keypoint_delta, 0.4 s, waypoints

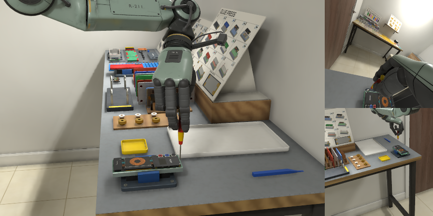R 41 282 668, 2 99 -13, -26 -12 -96, 1, tips 21 45 148, 31 67 151, 8 63 149, -14 50 71. Base. Camera 425, 0 35 94, 100 0 0

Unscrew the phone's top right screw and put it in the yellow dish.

R500510501499500495502501504t501505499i498495498m500500500r500500500 B500500500
